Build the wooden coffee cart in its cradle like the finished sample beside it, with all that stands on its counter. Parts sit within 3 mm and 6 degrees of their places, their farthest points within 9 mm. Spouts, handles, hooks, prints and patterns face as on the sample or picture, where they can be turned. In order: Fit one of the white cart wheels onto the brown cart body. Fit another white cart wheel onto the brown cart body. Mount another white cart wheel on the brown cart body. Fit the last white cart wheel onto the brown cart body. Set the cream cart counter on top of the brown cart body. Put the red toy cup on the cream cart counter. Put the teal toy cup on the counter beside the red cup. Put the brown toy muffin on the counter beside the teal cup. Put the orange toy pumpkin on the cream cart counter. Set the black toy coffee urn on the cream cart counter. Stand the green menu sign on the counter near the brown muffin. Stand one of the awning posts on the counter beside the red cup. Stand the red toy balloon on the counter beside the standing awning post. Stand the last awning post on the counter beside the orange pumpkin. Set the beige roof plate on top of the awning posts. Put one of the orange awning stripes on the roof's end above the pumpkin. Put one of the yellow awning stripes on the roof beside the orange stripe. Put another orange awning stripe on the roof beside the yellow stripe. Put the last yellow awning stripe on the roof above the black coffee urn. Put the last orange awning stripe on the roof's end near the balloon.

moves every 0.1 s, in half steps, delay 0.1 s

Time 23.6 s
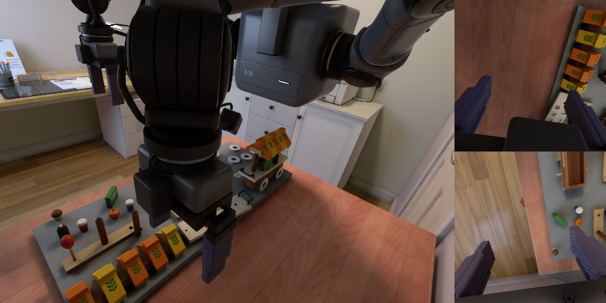C530 R425552393500600500575500433094e424469466 L490563297500600500425500566094e556480330

hold
R500496500 L500494500
R500482500e500482500 L500482500e500482500
R500466500e500464500 L498466501e500466500
R499454498e500456500 L497454499e500456500
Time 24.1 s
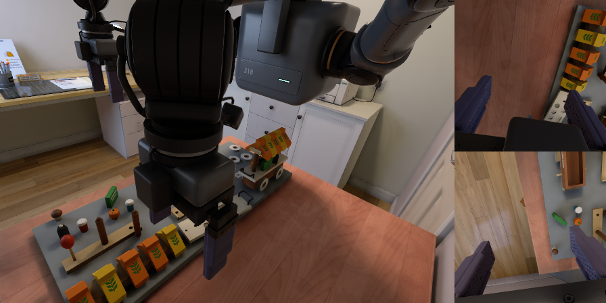C530 R426549393500600500575500433094e425468466 L490560297500600500425500566094e556478330

R500448500e503454501 L500448500e499454503
R500454500e502458499 L500454500e499456503
R500460500e500460500 L500460500e500460500
R500462500e500460500 L500462500e500462500
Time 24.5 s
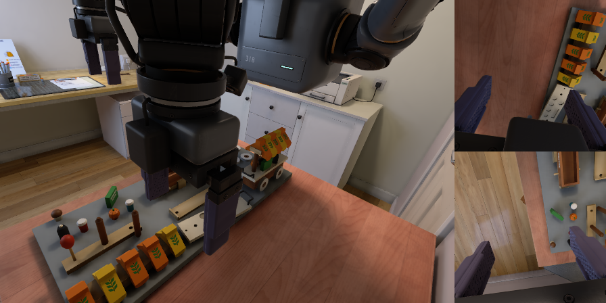C530 R425538393500600500575500433094e425458466 L490550297500600500425500566094e556468330

R500462500e500460500 L500462500e500460500
R500466500e497464499 L500466500e501462497
R500478500e496472500 L500478500e501472497
hold
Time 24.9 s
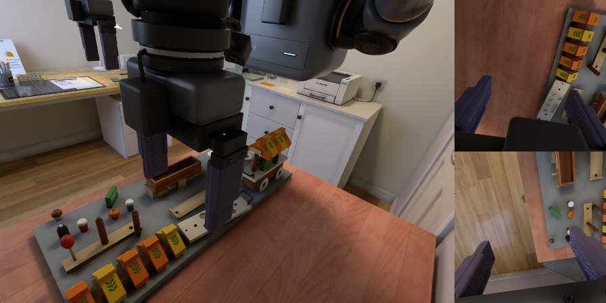C530 R425530393500600500575500433094e425449466 L490542297500600500425500566094e556460330

hold
hold
hold
hold
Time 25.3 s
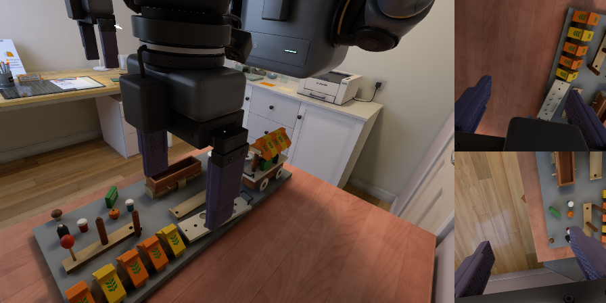C530 R425530393500600500575500433094e424448466 L490542297500600500425500566094e556458330

B500499501
R500500500 B499497505
L500500500 B498493512
B497488519
B496483526
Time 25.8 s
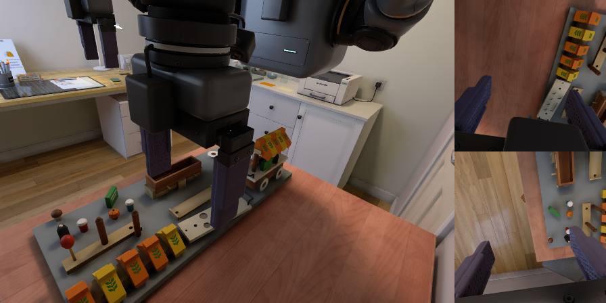C530 R426530392500600500576500435094e423448465 L492541297500600500424500565094e557458331

B495479532
B495475539
B494472544
B493468550
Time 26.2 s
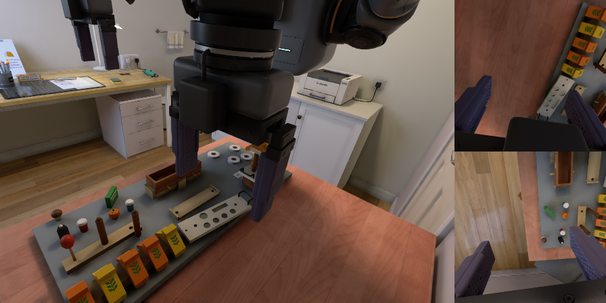C530 R426530388500600500582500442094e417448460 L501542300500600500418500558094e563458340

B493465555
B493462560
B492459564
B491456569
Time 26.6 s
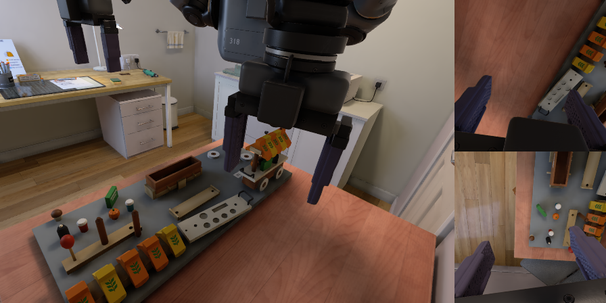C530 R429530380500600500591500459094e405448448 L519541308500600500409500541094e574458362

B491453573
B491451575
B491450578
B491449580
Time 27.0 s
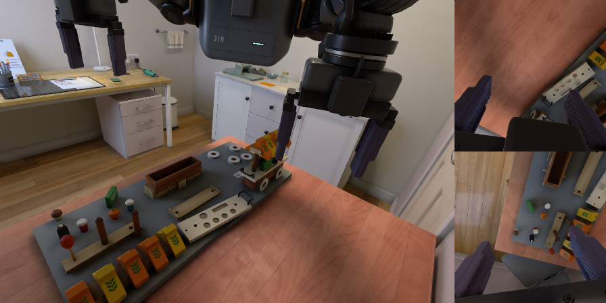C530 R433530373500600500597500477094e397448436 L536542320500600500403500522094e578458380

B491447582
B491446583
B491447583
B491447584
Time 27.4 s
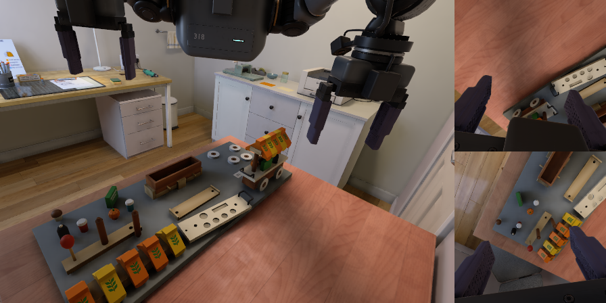C530 R440530365500600500600500502094e390448417 L553542339500600500400500497094e579458408

B491447583
B490448581
B490449579
B491450577
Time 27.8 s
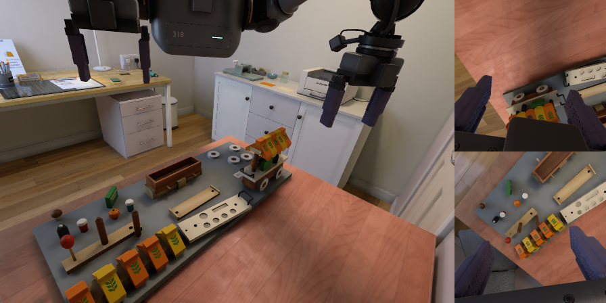C530 R450530358500600500596500527094e387448397 L565542362500600500404500472094e573458435

B492452575
B492454572
B492457568
B492460564
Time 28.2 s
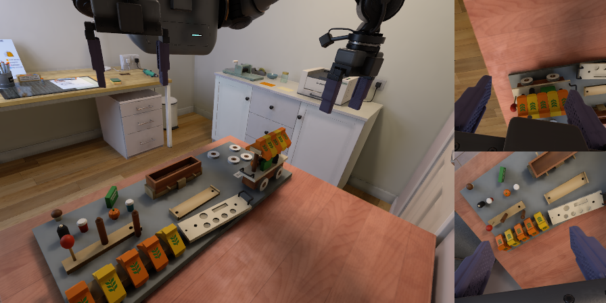C530 R459530355500600500587500549094e390448378 L570542385500600500413500451094e561458458

B492463558
B493465554
B494469548
B494473543
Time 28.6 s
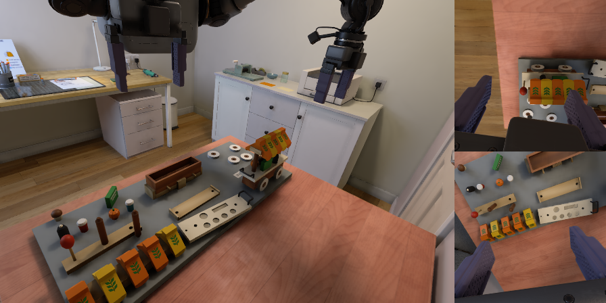C530 R467530354500600500577500564094e395448364 L571542404500600500423500436094e549458474

B495477537
B496481531
B496485524
B497489517
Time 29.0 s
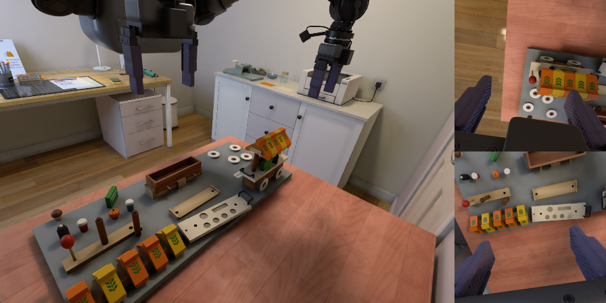C530 R472530354500600500569500573094e399448355 L570542416500600500431500427094e539458483

B498493510
hold
hold
hold
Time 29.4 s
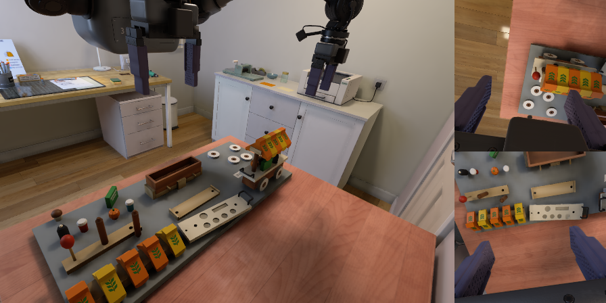C530 R474530354500600500566500575094e400448353 L569542419500600500434500425094e536458485

hold
hold
R503490505500496500500
R505482513499490503464e509478518
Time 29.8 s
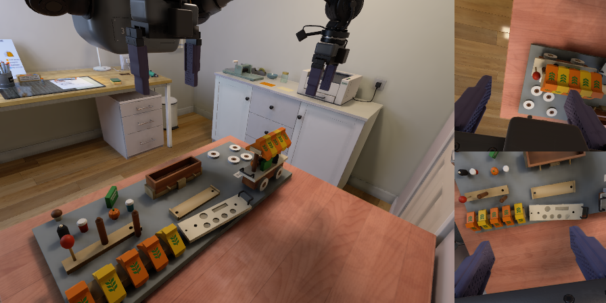C530 R474530354500600500566500575094e400448353 L569542419500600500434500425094e536458485

R507494521497472508500e527474526
R508512528495456512500
R511526535494448514500
R512532536495444516500
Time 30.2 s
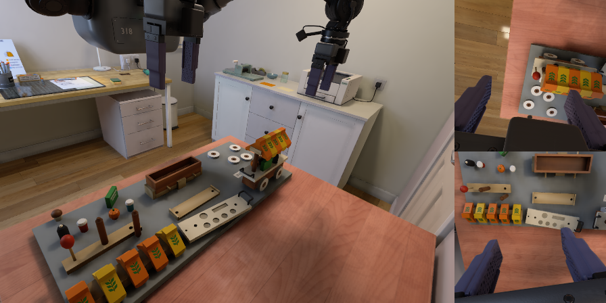C530 R475530359494600496545506589067e405444357 L569542419500600500434500425094e536458485

R513536538495444516500
R513534538494446514500e554492535
R513534538494446514500
R513534538494446514500
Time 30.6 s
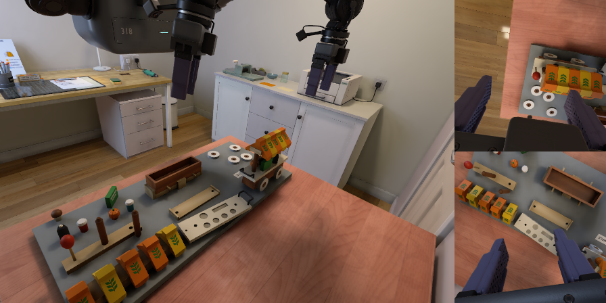C530 R478538368485598487504513599058e418443364 L569542419500600500434500425094e536458485

R514534536494446514500
R515532537494446514500
R515534537494446514500
R515534537494446514500e549502547
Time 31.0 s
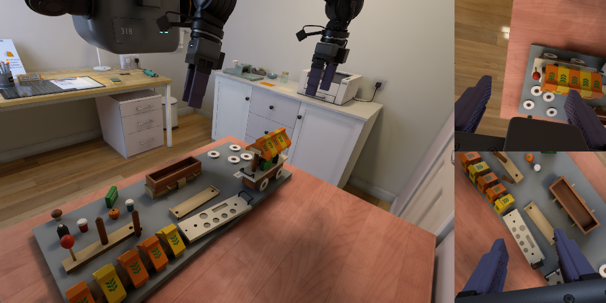C530 R481545376482595476462516591058e429443372 L569542419500600500434500425094e536458485

R517534536494446514500e546502550
R517532536494446514500e544504549
R517534536494444514500e541508549
R518534538494444514500e539510549
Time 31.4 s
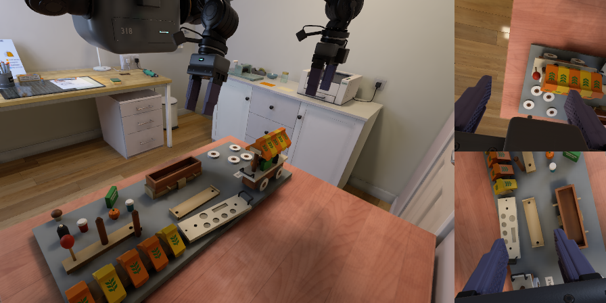C530 R484553384484592464426513566058e440444383 L569541419500600500434500425094e536458485

R518534538494446514500e537512550
R519532537494446514500e535522538
R519532537494446514500e533530525
R520534539496446513500e530528527
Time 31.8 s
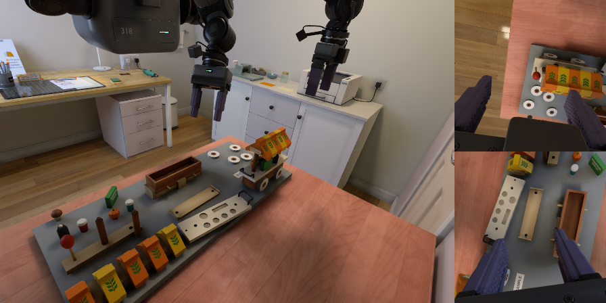C530 R488560393491588454405506529058e448447394 L569542419500600500434500425094e536458485

R522534538494446505500e525530518
R523534540491446496500e521526514
R524534542492446488500e519526510
R526534541493446486500e518532500
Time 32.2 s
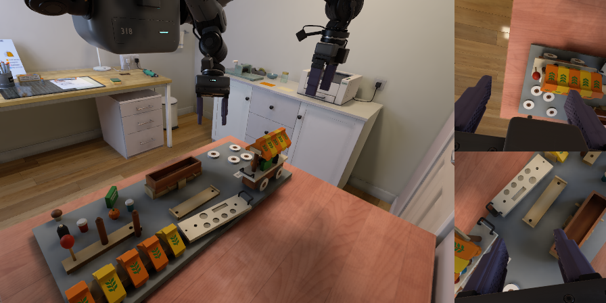C530 R493568401510585449401504488058e454454398 L569541419500600500434500425094e536458485

R526534541493446486500e518544491
R525532543493446486500e518542495
R526532545493446486500e516546492
R526532545493444486500e513554482
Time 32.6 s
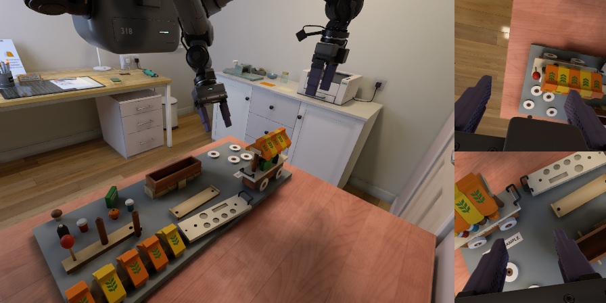C530 R498575411539580455415512448058e458462398 L569541419500600500434500425094e536458485

R524534546493444486500e508568464
R524532546492446484500e501580445
R522534547492444484500e489586431
R520534548493446486500e476572427
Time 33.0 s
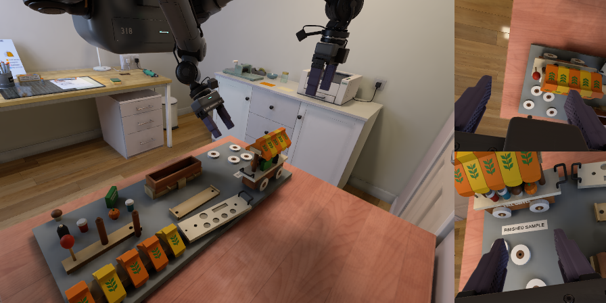C530 R504583422563572472446516418058e460476391 L569541419500600500434500425094e536458485

R518530543494452488500e474542441
R518524538494456488500e480506465
R515522537494458489500e495482494
R514522536496458488500e509470522
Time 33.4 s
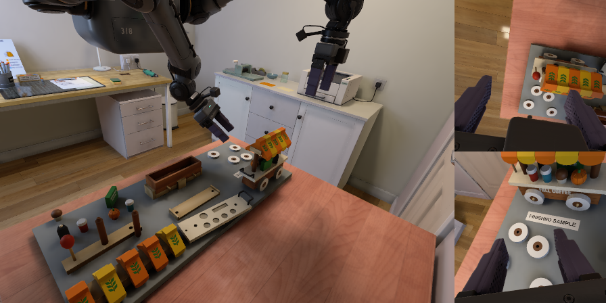C530 R507589431576565493479514403058e456487379 L569541419500600500434500425094e536458485

R515522537496458488500e514480527
R516520535495460491500e496524488
R514520536495460491500e477562456
R510520533497462490500e471572449
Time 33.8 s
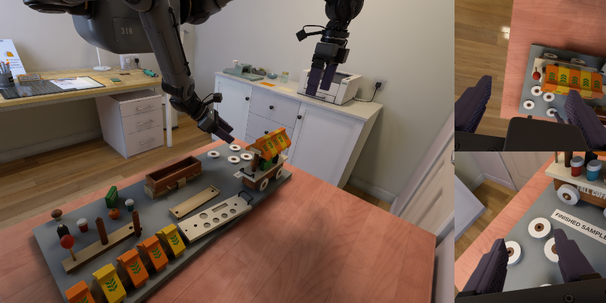C530 R510594439579560514510510401058e457487380 L569542419500600500434500425094e536458485

R512522536496458488500e473570462
R516528544495450487500e479564477
R513528543494450488500e485554488
R508522537494460489500e491538496
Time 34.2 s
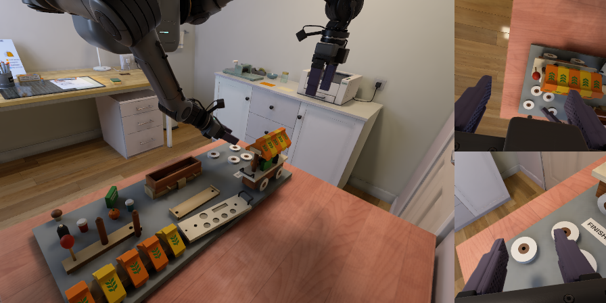C530 R512600448575554537542504409058e452502372 L569542419500600500434500425094e536458485

R506514524498474492500
hold
R501500502500496500500
R502498499500498500500
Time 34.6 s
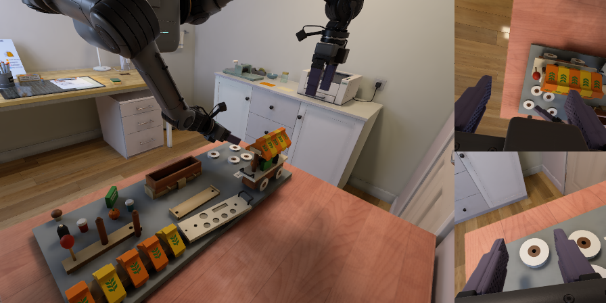C530 R513603452571551548556500417058e451507372 L569542419500600500434500425094e536458485

hold
R500500500
R504508503e497512499
R513520507e489536497
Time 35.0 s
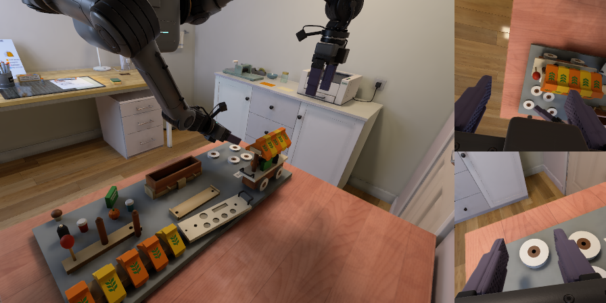C530 R513603452571551549557500418058e451507372 L569542419500600500434500425094e536458485

R518530513e486550498
R518536513e487556505
R514536509e483552502
R506530503e486540503
